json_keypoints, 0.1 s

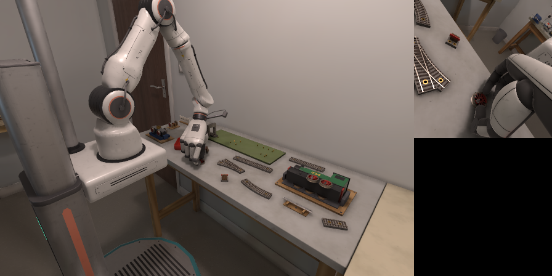R 371 -86 852, -1 0 -100, -89 -46 1, 16, tips 24 39 154, 25 90 156, 9 62 104, -14 57 92, -30 56 83. Camera -232 -722 1376, 65 63 -42, 69 -72 -2
{"arm": {"points": [371.7, -85.7, 972.4, 386.4, -77.5, 852.3, 354.6, -93.9, 852.6], "thumb": [23.7, 38.9, 154.1], "index": [24.9, 90.2, 155.9], "middle": [8.9, 61.8, 104.1], "ring": [-13.9, 57.3, 92.3], "little": [-30.1, 55.8, 83.2]}}

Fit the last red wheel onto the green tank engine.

{"arm": {"points": [371.7, -85.7, 972.4, 379.8, -80.9, 852.3, 361.3, -90.5, 852.5], "thumb": [24.7, 43.4, 153.0], "index": [25.6, 85.7, 154.9], "middle": [8.9, 61.7, 99.1], "ring": [-13.8, 57.1, 88.4], "little": [-29.6, 56.2, 79.7]}}
